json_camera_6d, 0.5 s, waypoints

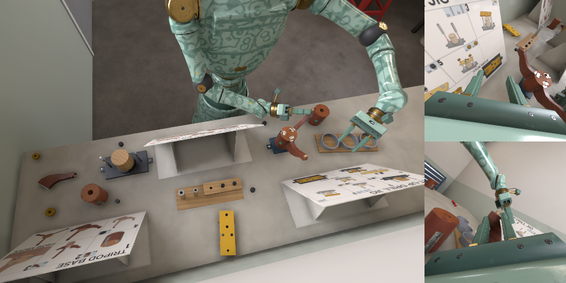R 408 -124 971, 88 14 -45, -46 6 -88, 25. L 515 11 869, -61 75 27, -69 -66 28, 50. Base. Camera 966, 4 -42 -91
{"right": {"position": [0.408, -0.124, 0.971], "rotation": [0.092, -0.988, -0.120, -0.463, 0.064, -0.884], "gripper": 0.025}, "left": {"position": [0.515, 0.011, 0.869], "rotation": [-0.386, 0.014, -0.922, -0.693, -0.664, 0.280], "gripper": 0.050}, "base": [0.000, 0.000, 0.000]}

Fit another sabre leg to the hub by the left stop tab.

{"right": {"position": [0.408, -0.124, 0.971], "rotation": [0.092, -0.988, -0.120, -0.463, 0.065, -0.884], "gripper": 0.050}, "left": {"position": [0.515, 0.011, 0.869], "rotation": [-0.386, 0.014, -0.922, -0.693, -0.664, 0.280], "gripper": 0.050}, "base": [0.000, 0.000, 0.000]}
